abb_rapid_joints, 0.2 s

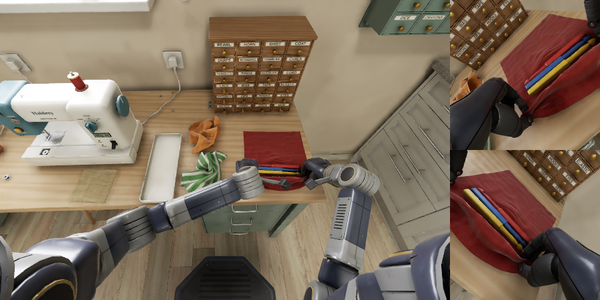R joints 89 3 -64 100 24 -71 -37, 434 -299 241, -1 0 -100, 98 19 -1, 0, tips 16 43 122, 20 56 125, 4 56 124, -12 53 122, -28 55 110. L joints -3 29 -66 82 -6 -76 63, 433 -91 241, 0 0 -100, -99 15 0, 0, tips 16 -40 123, 16 -55 124, 7 -45 63, -11 -43 56, -22 -42 51. Torso joints 587. Base. Head 0 55. Camera 103 0 904, 57 0 -82, 0 -100 0
T_ROB_R: MoveAbsJ [89.3,2.6,-64.4,99.6,23.9,-71.1,-36.9], vmax, fine, tool0;
T_ROB_R: g_MoveTo 0.0;
T_ROB_R: Set_thumb [16.0,43.3,121.8];
T_ROB_R: Set_index [20.4,56.4,124.8];
T_ROB_R: Set_middle [3.8,56.1,124.1];
T_ROB_R: Set_ring [-12.4,53.0,121.9];
T_ROB_R: Set_little [-27.8,55.1,109.6];
T_ROB_L: MoveAbsJ [-3.0,28.9,-65.9,82.1,-6.2,-75.8,62.7], vmax, fine, tool0;
T_ROB_L: g_MoveTo 0.0;
T_ROB_L: Set_thumb [15.7,-39.6,123.4];
T_ROB_L: Set_index [16.4,-54.6,124.2];
T_ROB_L: Set_middle [6.9,-44.8,62.7];
T_ROB_L: Set_ring [-10.5,-42.8,56.4];
T_ROB_L: Set_little [-21.9,-41.5,51.1];
Set_torso [586.9];
Set_base [0.0,0.0,0.0];
Set_head [0.0,55.1];

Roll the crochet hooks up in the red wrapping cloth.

T_ROB_R: MoveAbsJ [89.1,2.8,-64.5,99.4,23.7,-71.1,-36.6], vmax, fine, tool0;
T_ROB_R: Set_thumb [17.0,52.3,117.8];
T_ROB_R: Set_index [20.5,48.5,121.7];
T_ROB_R: Set_middle [4.6,53.3,123.0];
T_ROB_R: Set_ring [-12.4,52.6,121.9];
T_ROB_R: Set_little [-27.7,54.8,109.6];
T_ROB_L: MoveAbsJ [-3.0,28.9,-66.0,81.8,-6.2,-75.7,62.7], vmax, fine, tool0;
T_ROB_L: Set_thumb [16.6,-52.9,118.2];
T_ROB_L: Set_index [18.4,-42.4,119.1];
T_ROB_L: Set_middle [6.8,-44.8,62.5];
T_ROB_L: Set_ring [-10.4,-42.9,56.7];
T_ROB_L: Set_little [-21.6,-41.5,50.9];
Set_base [-0.1,0.1,0.0];
